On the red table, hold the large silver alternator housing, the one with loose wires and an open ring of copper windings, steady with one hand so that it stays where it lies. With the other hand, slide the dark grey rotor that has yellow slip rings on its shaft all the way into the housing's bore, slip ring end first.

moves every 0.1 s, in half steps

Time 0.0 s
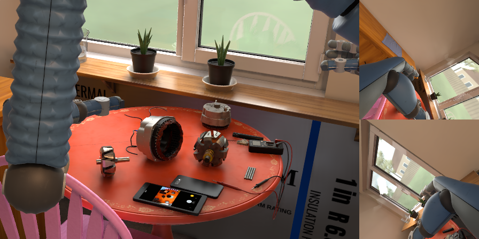C523 R607576550407501537537497593153t526483696i537667699m507668700r478668694e740536536 L451583464543503590590490458154t526517696i537333699m507332700r478331694e478482394

R503498497 L503496497
Ri499500500m500497500
Ri496500500m500469498r500484502
Ri493500499m501431477r500434490
Ri492500499m503416440r502408454
R503496500i494501499m503442434r504425417
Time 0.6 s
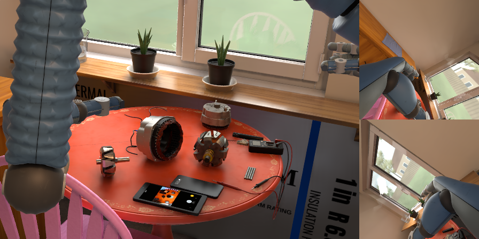C523 R607576549407501536536497593121t526483696i530667698m508593670r478597678e740536536 L451583464543502590590490458154t526517696i537333699m507332700r478331694e478482394

Rm502477456r504468429
Ri499500500m501495483
Rm501499491r500500491
Rt500501500i500499500m500500493r500500498
R493496501503496497500t500509502i500491503 L507492512499502506500
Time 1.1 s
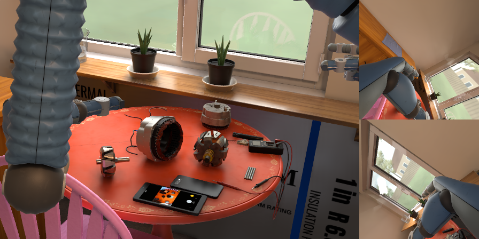C523 R607576550407501537537497593110t527482696i527667697m511570623r482565607e740535536 L451583464543502590590490458154t526517696i537333699m507332700r478331694e478482394

R475496504504490492500t500515502i500487502m500500498 L514486530501506514500
R455494511507480484500t500513501i500483501 L522478549500510526500
R440494515510472477500i500489500 L527474566500514536500
R435494518513466472500t500503500 L529470572501516543500
R437492517515464470500i499497500 L528470570501518546500
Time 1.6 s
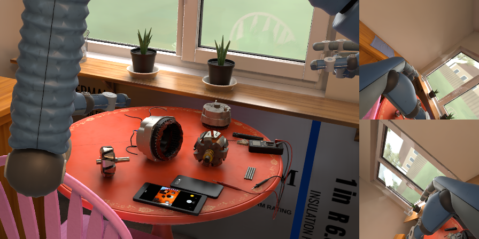C523 R598576551404508525524489596083t527500700i527648700m511570620r482565607e739528536 L454580473547510588588504452154t526517696i537333699m507332700r478331694e480481399

R443490518515462468500t500504498 L527470566502518547500
R446490515515462468500t500501500i500495500r500500499 L526472561502518547500
R448490516514462466500t500509501i501488501m500500496r500500496 L526474558502518547500
R448490516514462466500t500502500i500499500m500499500r500499500 L525474557501518546500
R450488514515462468500t500508500i500497500m500500498r500500498 L524474555501518546500
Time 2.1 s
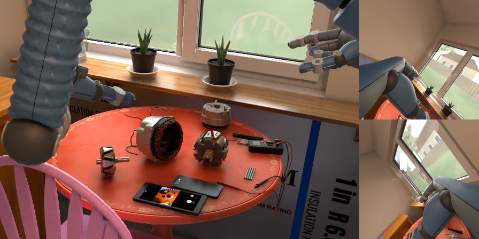C523 R587577553403524504499478598073t527504699i527638700m511570617r482565604e740512536 L459577484552524582577528443154t526517696i537333699m507332700r478331694e484478407

R450488514515462468500t500499499i500507499m500500502r500500502 L523474554501518546500
R453488515515464468500 L524474552502518547500
R452488513517464466500i500505500 L526476551502518547500
R452488513517464466500 L526476551502518547500
R450488512517464466500 L524476550503518546500
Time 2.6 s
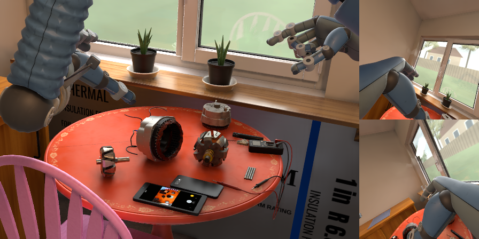C523 R577577554412544483469472591077t527504698i527645700m511570619r482564606e736499534 L463574494552540575557549434154t526517696i537333699m507332700r478331694e490474416

R450488512516464469500 L524476550503518546500
R448488511516464469500 L524476550503518546500
R449488513516466469500 L527476550502518547500
R448490511516466469500 L527476550502518547500
R448490511516466469500 L527474553502518547500
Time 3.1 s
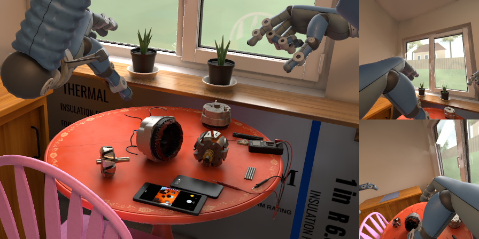C523 R567576556432565466438474574077t527504698i527645700m511570619r482564606e730497535 L467571505545556569527565429154t526517696i537333699m507332700r478331694e497470424

R446492513517466471500 L527474553501518546500
R444492514517466471500 L528476554501518546500
R443492512517466473500 L530476553502518547500
R439492510517466473500 L532476556502518547500
R437492507516466475500 L533474558502518547500
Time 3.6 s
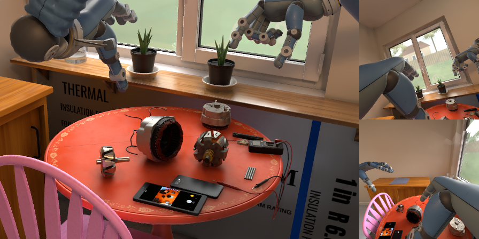C523 R557576558457581460417483554077t527504698i527645700m511570619r482564606e716509538 L471568515534569564497569428154t526517696i537333698m507332700r478331694e507465433

R432492508517466473500 L534474562502518547500
R428492506516466472500 L535472567502518547500
R425494506516468475500 L537472568501516543500
R424494504515470478500 L538472572502514537500
R424494504515474480500 L538474572502512532500
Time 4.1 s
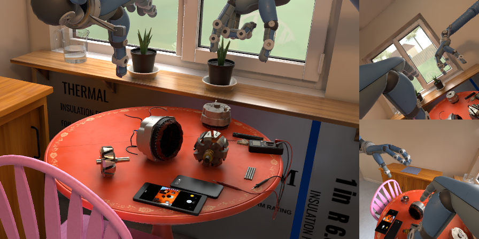C523 R544577560483590460405495531077t527504698i527645700m511570619r482564606e687511535 L476564528519577561469564430154t526517696i537333698m507332700r478331694e520460441

R424494504512482486500 L538474572502510522500
R423496506 L535474572
R440498502 L528478557
R464498500
L511490514
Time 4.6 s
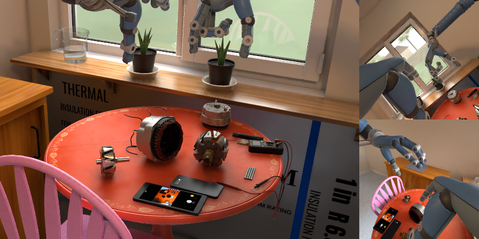C523 R531577561493592462402501522077t527504698i527645700m511570619r482564606e660513525 L481561540514578561460560431154t526517696i537333698m507332700r478331694e528459447

hold
R505494496 L506494498
hold
hold
hold
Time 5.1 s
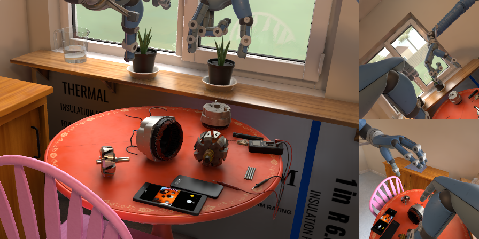C523 R530576562492593463403500523077t527504698i527645700m511570619r482564606e660512525 L481560541514578561460561432154t526517696i537333698m507332700r478331694e528459447

hold
L505492496
hold
hold
hold
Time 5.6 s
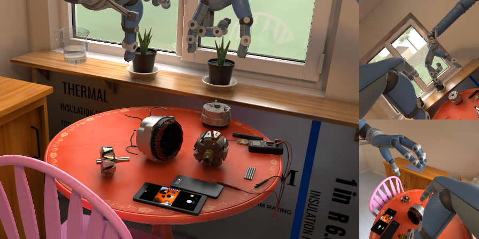C523 R530577562491593463403500523077t527504698i527645700m511570619r482564606e660512525 L481560541514578561460561432154t526517696i537333698m507332700r478331694e528458446

hold
R506498495 L504498499
R506504495e466528483 L504504499e496528514
R506514495e466538483 L504514499e496538514
R506526495e466552483 L503526497e494550512
R506540495e466562483 L503540497e492562509
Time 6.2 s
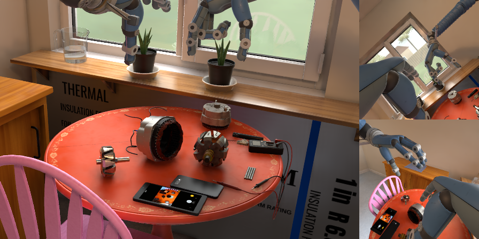C523 R530579562491593463403500523077t527504698i527645700m511570619r482564606e660515525 L481563541514578561460561432154t526517696i537333698m507332700r478331694e528461447

R506552495e466572483 L503552497e489572509
R506564495e469580484 L503562497e488580510
R506568495e469582484 L504566499e488584510
R506568495e469582484 L504566499e488584510
R506562495e469580484 L504562499e490582510
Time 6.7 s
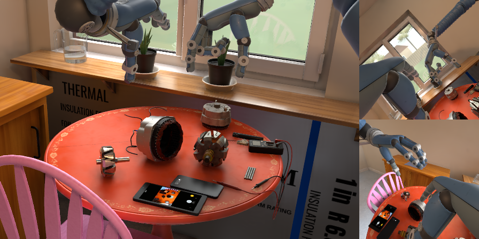C523 R530592562492593463403500523077t527504698i527645700m511570619r482564606e660527525 L481575541514578561460561432154t526517696i537333698m507332700r478331694e528472447

R506558495e469578484 L503558497e492578509
R506556495e469576484 L503556497e492578509
R506558495e469576484 L503556497e491578508
R506560495e469578484 L502558499e491580508
R505560496e469578484 L502560499e491580508
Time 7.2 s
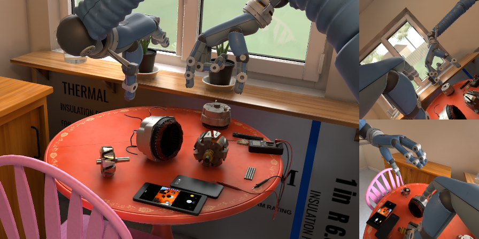C523 R530604561492593463403500523077t527504698i527645700m511570619r482564606e660538525 L481587541514578561460561432154t526517696i537333698m507332700r478331694e528484448

R505556496e469576484 L502556499e492578509
R506552498e469574484 L503552497e493574508
R507552497e469574484 L504552499e493574508
R507554497e469574484 L504554499e492574506
R506556495e470576485 L504556499e491576508
